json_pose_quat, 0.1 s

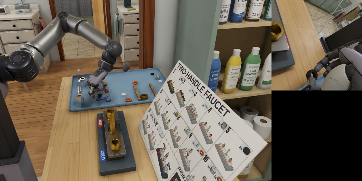R -4 -442 964, 1 0 -100, -48 88 0, 7, tips 14 24 91, 15 51 92, 6 37 55, -8 35 49. Base. Camera -793 -449 1438, 85 -16 -50, -19 -98 -1
{"arm": {"position": [-0.004, -0.442, 0.964], "rotation": [0.005, -0.250, 0.968, 0.001], "gripper": 0.007, "thumb": [0.014, 0.024, 0.091], "index": [0.015, 0.051, 0.092], "middle": [0.006, 0.037, 0.055], "ring": [-0.008, 0.035, 0.049]}, "base": [0.000, 0.000, 0.000]}

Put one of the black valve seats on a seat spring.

{"arm": {"position": [-0.079, -0.469, 0.965], "rotation": [0.000, -0.252, 0.968, 0.000], "gripper": 0.000, "thumb": [0.014, 0.029, 0.089], "index": [0.015, 0.046, 0.090], "middle": [0.005, 0.037, 0.055], "ring": [-0.008, 0.034, 0.050]}}
